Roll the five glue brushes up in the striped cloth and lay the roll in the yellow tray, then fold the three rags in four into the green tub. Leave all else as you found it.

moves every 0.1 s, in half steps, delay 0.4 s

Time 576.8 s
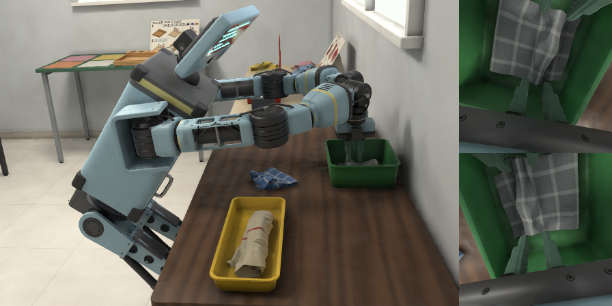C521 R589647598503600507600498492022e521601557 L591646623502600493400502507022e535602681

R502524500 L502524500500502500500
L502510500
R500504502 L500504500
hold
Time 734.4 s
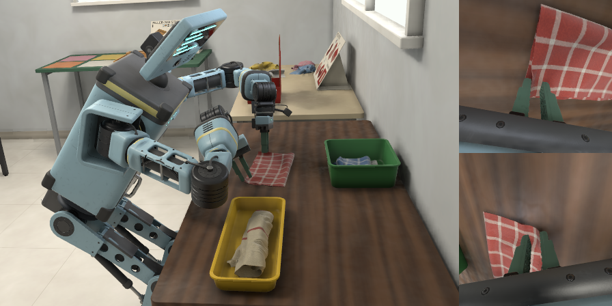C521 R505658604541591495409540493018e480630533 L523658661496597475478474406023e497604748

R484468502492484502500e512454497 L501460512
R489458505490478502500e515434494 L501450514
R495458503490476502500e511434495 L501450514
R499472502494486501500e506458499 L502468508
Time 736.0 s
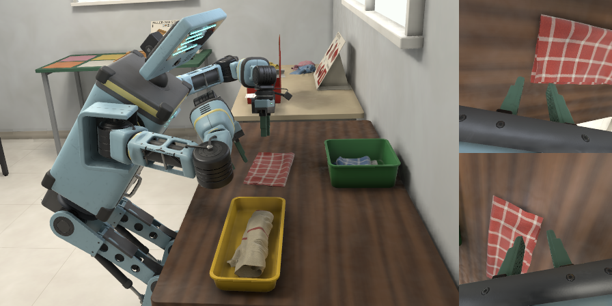C521 R500647606539592495412536471036e483615534 L524645668496597475467475409036e494598752

R497492515497490505500e506476509 L504492507503534493500
R497494515497490505500e504472509 L504494507503534493500
R495494515497488505500e504476509 L505494505500534492500
R495492515497488503500e505478511 L506494507500536492500
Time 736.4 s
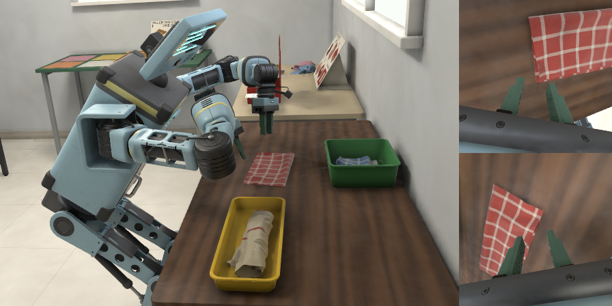C521 R499646609537593497413533462036e485610536 L525643669496597476443478421036e494599752

R495496515497488505500e504480509 L504496507500536492500
R497494515497488505500e503474512 L503494505500536492500
R495494515497488505500e503474512 L503494505502534491500
R495494515497490503500e504476516 L503494505502534491500
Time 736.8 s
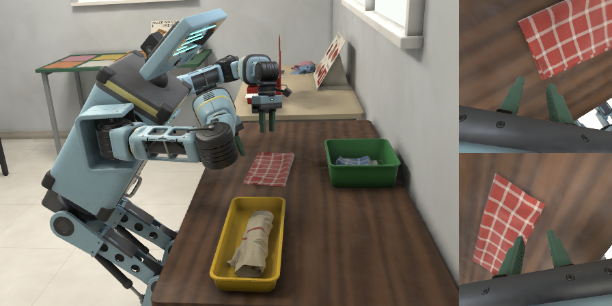C521 R498644613534594497416529455036e486604538 L526642670496597478423483438036e494598751

R497496515497490505500e505488513 L503496503501536494500
R497496515497488505500e506496517 L502496501501536494500
R497496515497488505500e506496517 L502496501500534492500
R495496515497490505500 L502496501502534491500
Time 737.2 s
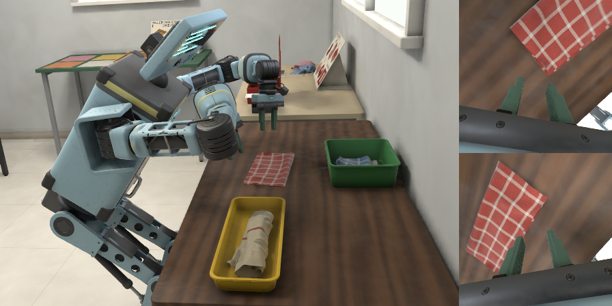C521 R497643616531595498419525446036e487599541 L527640672496598480409488461036e494599751

R495498515497488505500 L500498502502536491500
R497498515497488503500 L500498498500534492500
R498498517497490503500 L500498498501534494500
R496498519497488505500 L499500496501536494500
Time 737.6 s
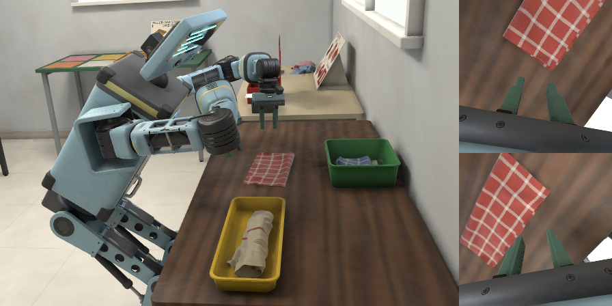C521 R497642619528596498423521439036e488597544 L527639672497598481401494486036e494599751

R497498521497488505500 L497500495501536496500
R497498523499488502500 L494500493501536498500
R498500525499486502500 L494502493500536500500
R498502527499486502500 L494504491500536500500
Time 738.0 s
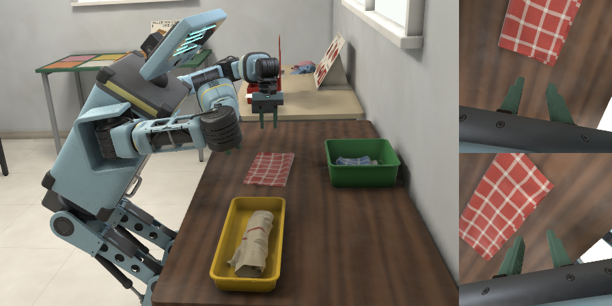C521 R496641623525597497428517433036e489597548 L527639672498598482401500513036e495599750

R498504527497488503500 L491504488502536500500
R498504527497488503500 L489504486502536500500e507496488
R498504527499486502500 L489504486500536500500
R498506527499486502500 L490506484500536500500
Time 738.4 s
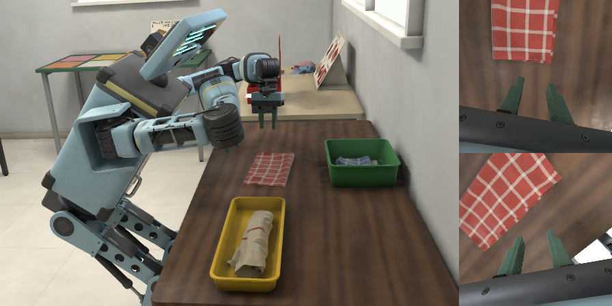C521 R495641628523597498434514426036e491596553 L526639671495599484408502539036e496601749

R498506527499488502500 L490508482502534500500
R498506527497488503500 L488508482502534500500
R498506527497488503500 L488508482500536500500
R498506527499486502500 L488508484500536500500
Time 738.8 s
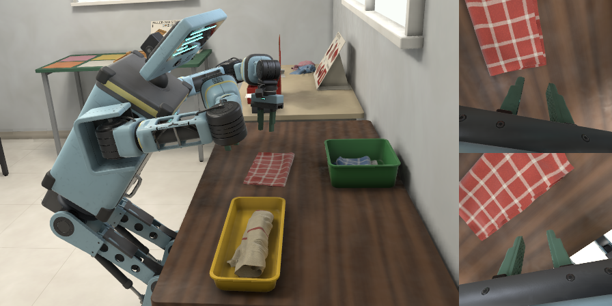C521 R495642634521598498442511419036e493597559 L524640668491599486422502563036e498601746

R498506527499486502500 L488506482502536500500
R498506525497488503500 L488506482502536500500e509498479
R498506527497488503500 L488508482500536500500e508498482
R498506527499486502500 L490508484500536500500
